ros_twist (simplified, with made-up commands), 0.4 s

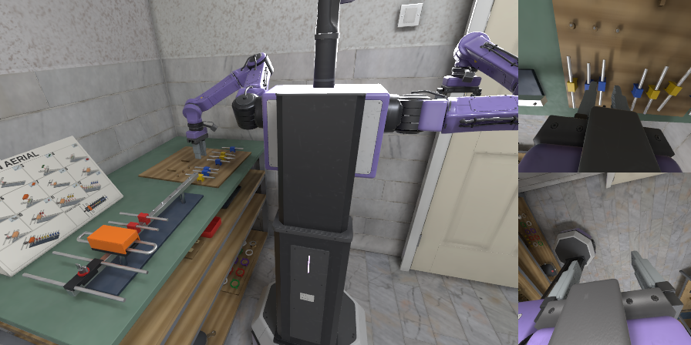R 322 -442 1066, 0 0 -100, 0 -100 0, 94. L 209 548 881, -1 0 -100, 99 -14 -1, 30. Base. Camera -732 -41 1315, 85 28 -45, 28 -96 -5

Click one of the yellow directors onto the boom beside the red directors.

right_twist: {linear: {x: 0.000, y: 0.000, z: 0.000}, angular: {x: 0.00, y: 0.00, z: 0.00}}
right_gripper: {position: 0.094}
left_twist: {linear: {x: 0.263, y: -0.033, z: -0.053}, angular: {x: 0.00, y: 0.00, z: -0.08}}
left_gripper: {position: 0.030}
cmd_vel: {linear: {x: 0.000, y: 0.000}, angular: {z: 0.000}}
